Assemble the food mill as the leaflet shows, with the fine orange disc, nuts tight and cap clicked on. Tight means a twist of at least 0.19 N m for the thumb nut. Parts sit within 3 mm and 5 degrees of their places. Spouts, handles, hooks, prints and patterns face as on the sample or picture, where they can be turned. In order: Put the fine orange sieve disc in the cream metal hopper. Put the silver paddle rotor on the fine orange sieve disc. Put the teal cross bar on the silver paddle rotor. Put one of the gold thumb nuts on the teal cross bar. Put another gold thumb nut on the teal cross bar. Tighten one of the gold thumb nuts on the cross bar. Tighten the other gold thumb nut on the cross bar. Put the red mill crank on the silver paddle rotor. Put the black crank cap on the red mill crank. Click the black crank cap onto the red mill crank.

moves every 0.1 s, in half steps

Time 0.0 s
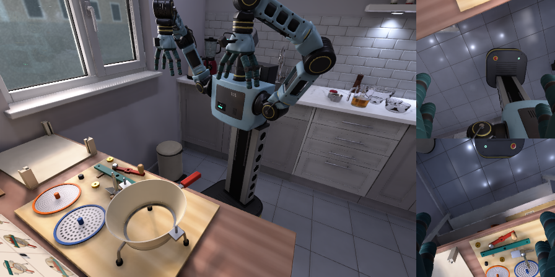C530 R461547469500600500566500425112t519434631i519566631m481566631r481434631e472520539 L528541411500600500434500575112t519566631i519434631m481434631r481566631e595522422

R501500503 L501498503
R501494503 L501494503
R501484503e499484497 L501484503e498484499
R502466501e499468497 L501468503e500468500
R502448501e499452497 L501448503e498450499
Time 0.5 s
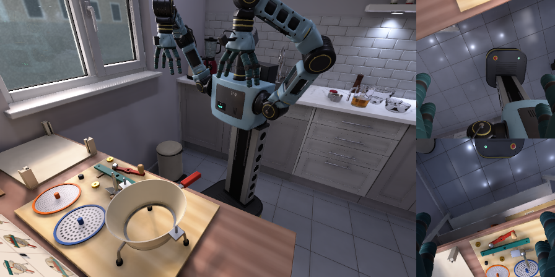C530 R461545469500600500566500425112t519434631i519566631m481566631r481434631e472518539 L528539411500600500434500575112t519566631i519434631m481434631r481566631e594520422

R503434504e501442494 L503434504e495440502
R503430504e503440495 L503430504e495438502
R503434504e502440496 L501434503e495440502
R501438503e500442496 L501436503e496440500
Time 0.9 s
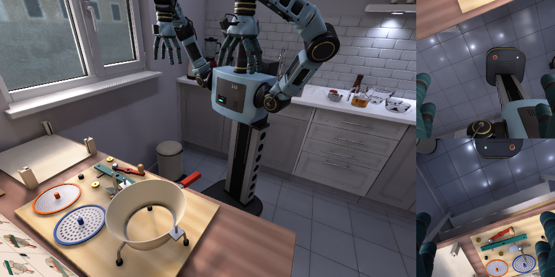C530 R461535469500600500566500425112t519434631i519566631m481566631r481434631e472509539 L528529411500600500434500575112t519566631i519434631m481434631r481566631e594511422

R501442503e498442499 L502440501e498442499
R501442503e498442499 L502442501e498442499
R501442503e498442499 L501442503e500442500
R501440503e499442497 L501442503e500442500
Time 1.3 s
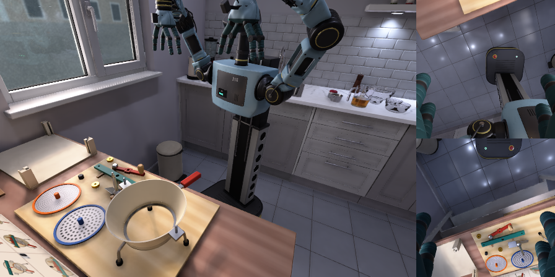C530 R461526469500600500566500425112t519434631i519566631m481566631r481434631e472500539 L528519411500600500434500575112t519566631i519434631m481434631r481566631e594502422

R501446503e497442501 L501446503e501442498
R501460503e496448503 L501458503e505450496
hold
hold
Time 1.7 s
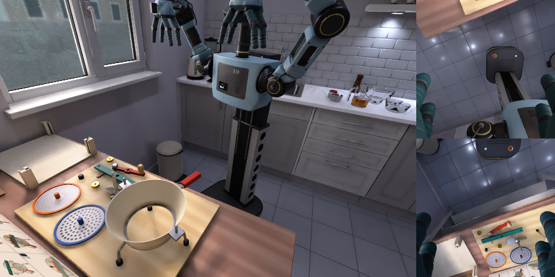C530 R461519469500600500566500425112t519434631i519566631m481566631r481434631e472492539 L528512411500600500434500575112t519566631i519434631m481434631r481566631e594494422

hold
R502496501
hold
L503498504
hold
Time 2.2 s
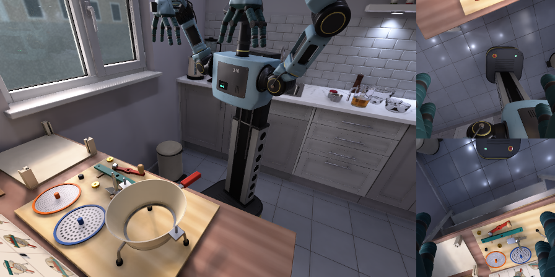C530 R461518469500600500566500425112t519434631i519566631m481566631r481434631e472491539 L528512411500600500434500575112t519566631i519434631m481434631r481566631e594493422

B501501501
B506503505
B515507513
B526513521
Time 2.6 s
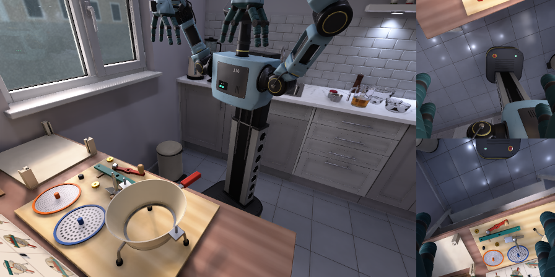C530 R461518464500600500568500426112t519434631i519566631m481566631r481434631e470491535 L529511408500600500432500574112t519566631i519434631m481434631r481566631e595493420

B535518529
B542522536
B548526541
B553529545
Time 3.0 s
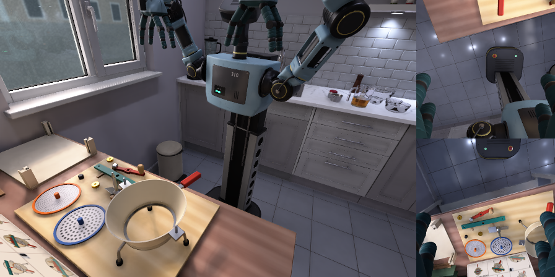C530 R459518434500600500575500434112t519434631i519566631m481566631r481434631e462491509 L532512385500600500425500566112t519566631i519434631m481434631r481566631e597493407

B556530547
B556530549
B555530548
B553529546
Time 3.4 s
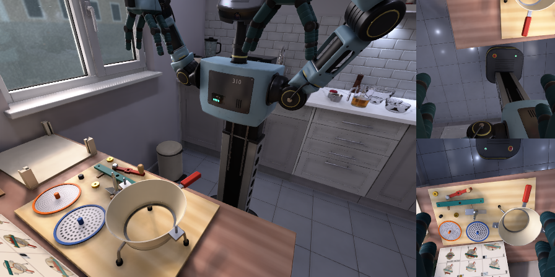C530 R462518396500600500583500445112t519434631i519566631m481566631r481434631e455491472 L542512358500600500416500555112t519566631i519434631m481434631r481566631e602493389

B549526542
B543523537
L501498507 B536519530
R499498511 B528514523
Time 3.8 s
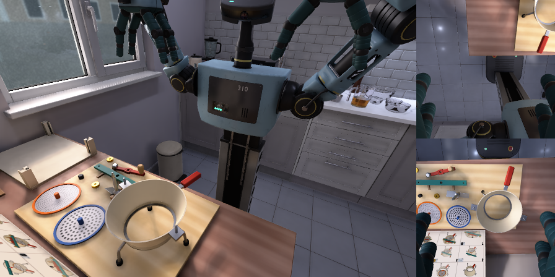C530 R468518368500600500589500454112t519434631i519566631m481566631r481434631e452491442 L551512339500600501411500546112t519566631i519434631m481434631r481566631e609493375

B518509515
B508504507
hold
hold
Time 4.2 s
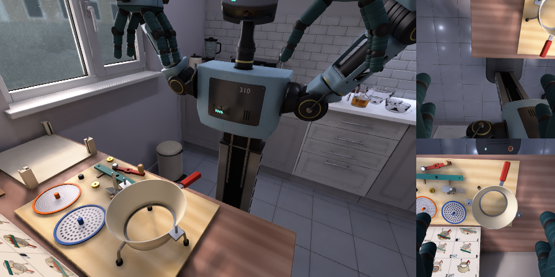C530 R469518365500600500589500455112t519434631i519566631m481566631r481434631e452491434 L553512337500600500411500545112t519566631i519434631m481434631r481566631e611493372

hold
hold
hold
hold
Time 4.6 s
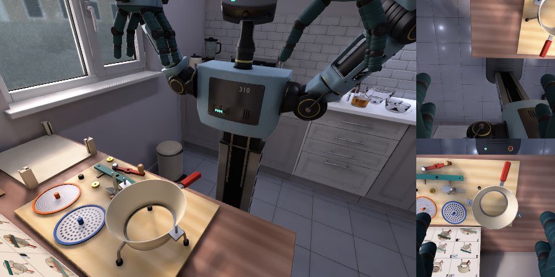C530 R469518364500600500589500455112t519434631i519566631m481566631r481434631e452491434 L553512336500600500411500545112t519566631i519434631m481434631r481566631e610493371

hold
hold
hold
hold
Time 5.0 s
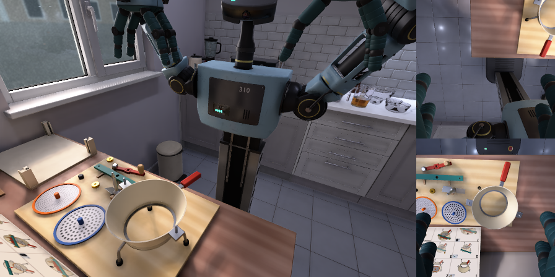C530 R469518365500600500589500455112t519434631i519566631m481566631r481434631e452491434 L553512337500600500411500545112t519566631i519434631m481434631r481566631e610493371

hold
R481520502t500504500i500496500m500496500r500504500e473514500
R461540505500498500500t500512500i500488500m500488500r500512500e444530500
R431570507t500512500e417546509
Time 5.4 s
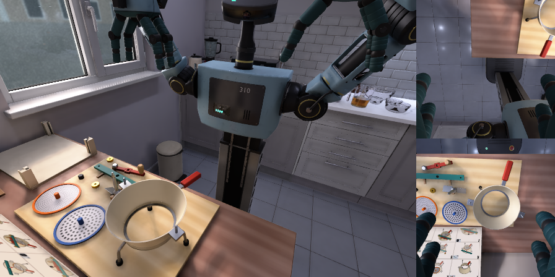C530 R466522364500600500590500456100t519442632i519559632m481559632r481441632e449493434 L553512336500600500411500545112t519566631i519434631m481434631r481566631e610493371

R406594508500496500500t500511500i500489500m500489500r500511500
R389612506500496500500t500511500i500490500m500490500r500510500
R384620508500494500500t500511500i500489500m500489500r500511500e415564526
R384622508t500511500i500489500m500489500r500511500e417572525
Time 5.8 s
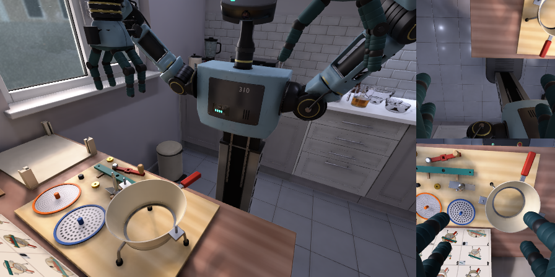C530 R449539365500600500591500458074t519456631i519546632m481546632r481454632e435501437 L552512336500600500411500545112t519566631i519434631m481434631r481566631e610493371

R384624508499496502500t500511500i500490500m500490500r500510500
R384624508499496502500t500511500i500489500m500489500r500511500
R384624508499494502500t500512500i500489500m500489500r500511500
R384626508t500512499i500489499m500489499r500511499e446578517
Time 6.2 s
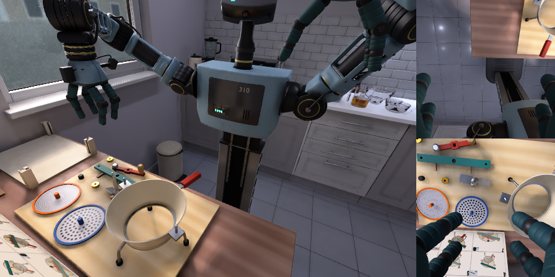C530 R431558366500600500592500460048t519470632i519534632m481534632r481466632e424513441 L553512336500600500411500545112t519566631i519434631m481434631r481566631e610493371

R386626507500496500500t500512499i500488499m500488499r500512499e451580513
R386626507499496502500t500506500i500488500m500488500r500512500e453586507
R385626506499496502500t500504500i500495500m500495500r500505500e462580508
R384626508499496502500i500495500m500495500r500505500e468578501
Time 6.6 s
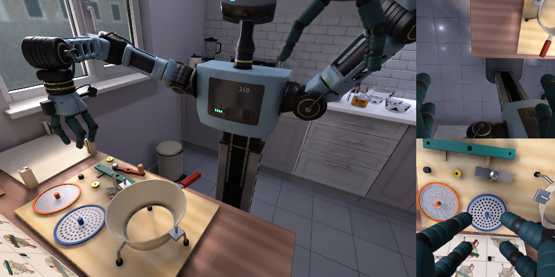C530 R413578366501600500593499463028t519479631i519523631m481523631r481477631e417525443 L552512336500600500411500545112t519566631i519434631m481434631r481566631e610493371

R386628507499496502500t500504499i500496499m500496499r500504499e476568494
R386628507499496502500t500508497i500487496m500487496r500513496
R386628507501496503500t500503500i500495499m500495499r500505499
R389628506500496504500t500497501i500501501m500501501r500499501
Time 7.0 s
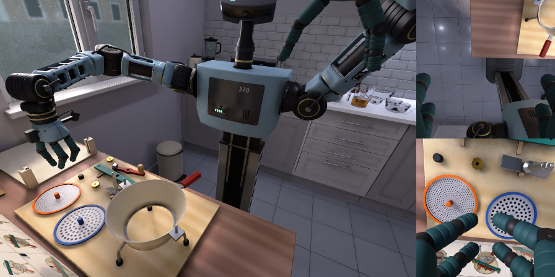C530 R395598367501600501594499465015t519484630i519515629m481515629r481485629e414535442 L552512336500600500411500545112t519566631i519434631m481434631r481566631e610493371

R392630505498494504500i500505502m500505502r500495502e493558461
R396630505e497562453
R402628506499496502500e503566445
R421612504
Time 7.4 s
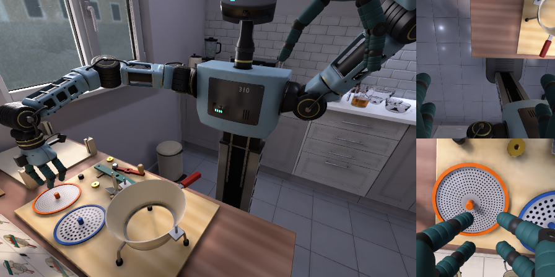C530 R379618368501600501594499467023t519480631i519520631m481520631r481480631e413544435 L552512336500600500411500545112t519566631i519434631m481434631r481566631e610493371

R445590503498498504500
R470556501
hold
R498508499
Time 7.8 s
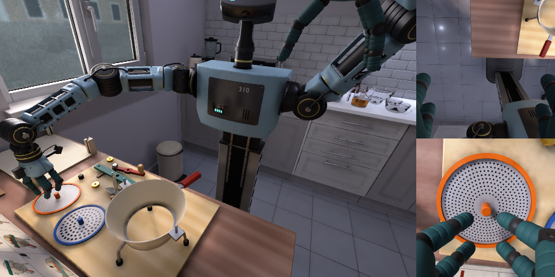C530 R374628368500600500595500468024t519480631i519520631m481520631r481480631e414551430 L552512336500600500411500545112t519566631i519434631m481434631r481566631e610493371

hold
hold
R502498501500500500500
hold
R502498501
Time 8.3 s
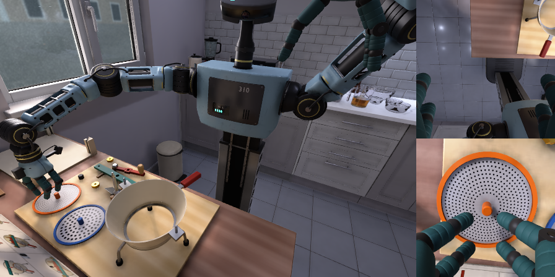C530 R373628368500600500595500468024t519480631i519520631m481520631r481480631e414551430 L552512336500600500411500545112t519566631i519434631m481434631r481566631e610493371

hold
hold
R505516498
R506532497
R506546497
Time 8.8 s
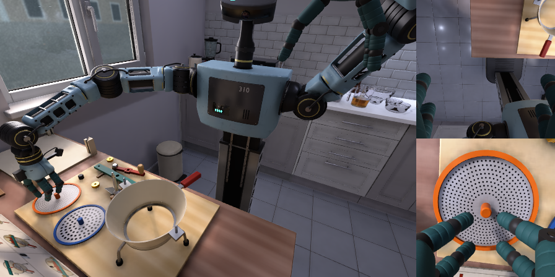C530 R374631368500600500595500468024t519480631i519520631m481520631r481480631e414552429 L552512336500600500411500545112t519566631i519434631m481434631r481566631e610493371

R503544499t500504500i500495500m500495500r500505500
R502534501
Rt500504500i500495500m500495500r500505500
R502508501t500504500i500495500m500495500r500505500
